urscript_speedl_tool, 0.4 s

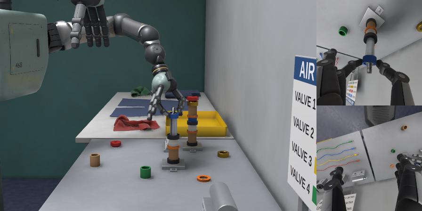R -175 8 953, 0 100 0, 21 0 98, 126, tips 0 -75 145, 23 74 147, 0 74 147, -23 74 147. L 51 252 1274, 27 82 -50, 88 0 47, 29, tips 0 25 145, 23 -82 144, 0 -22 146, -23 -87 141. Base. Camera 445, 0 18 98, 100 0 0

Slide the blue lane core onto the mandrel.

speedl(in_tool([0.000, 0.000, 0.000, 0.00, 0.00, 0.00]), a=5) # right
rq_move(0) # right
set_thumb([0.000, 0.000, 0.000]) # right
set_index([0.000, 0.000, 0.000]) # right
set_middle([0.000, 0.000, 0.000]) # right
set_ring([0.000, 0.000, 0.000]) # right
speedl(in_tool([0.068, 0.002, 0.100, 0.00, 0.00, 0.00]), a=5) # left
rq_move(226) # left
set_thumb([0.000, 0.000, 0.000]) # left
set_index([0.000, 0.000, 0.000]) # left
set_middle([0.000, 0.000, 0.000]) # left
set_ring([0.000, 0.000, 0.000]) # left
set_base([0.000, 0.000, 0.000])
